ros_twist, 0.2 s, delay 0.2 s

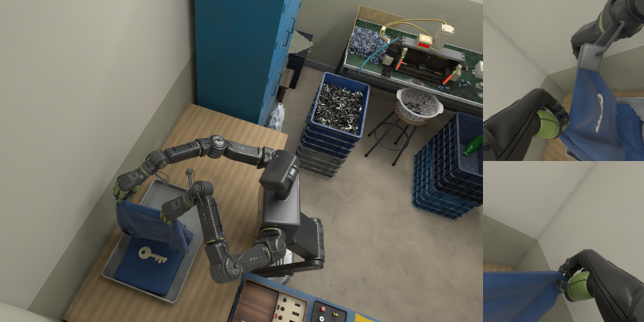R 687 114 1222, 39 36 -85, 62 58 53, 1, tips 18 43 122, 25 61 127, 4 58 127, -13 50 121, -28 52 110. L 483 166 1224, 14 6 -99, -89 -43 -16, 0, tips 17 -47 122, 17 -60 126, 4 -55 125, -13 -51 121, -27 -52 109. Base. Camera 267 674 2490, -4 -54 -84, -99 -8 9

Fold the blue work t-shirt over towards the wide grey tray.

right_twist: {linear: {x: -0.005, y: 0.060, z: 0.001}, angular: {x: 0.02, y: -0.03, z: 0.10}}
right_gripper: {position: 0.000}
right_thumb: {thumb_x: 0.000, thumb_y: 0.000, thumb_z: 0.000}
right_index: {index_x: 0.000, index_y: 0.000, index_z: 0.000}
right_middle: {middle_x: 0.000, middle_y: 0.000, middle_z: 0.000}
right_ring: {ring_x: 0.000, ring_y: 0.000, ring_z: 0.000}
right_little: {little_x: 0.000, little_y: 0.000, little_z: 0.000}
left_twist: {linear: {x: -0.014, y: 0.039, z: 0.002}, angular: {x: 0.03, y: -0.01, z: 0.07}}
left_gripper: {position: 0.000}
left_thumb: {thumb_x: 0.000, thumb_y: 0.000, thumb_z: 0.000}
left_index: {index_x: 0.000, index_y: 0.000, index_z: 0.000}
left_middle: {middle_x: 0.000, middle_y: 0.000, middle_z: 0.000}
left_ring: {ring_x: 0.000, ring_y: 0.000, ring_z: 0.000}
left_little: {little_x: 0.000, little_y: 0.000, little_z: 0.000}
cmd_vel: {linear: {x: 0.000, y: -0.005}, angular: {z: -0.08}}
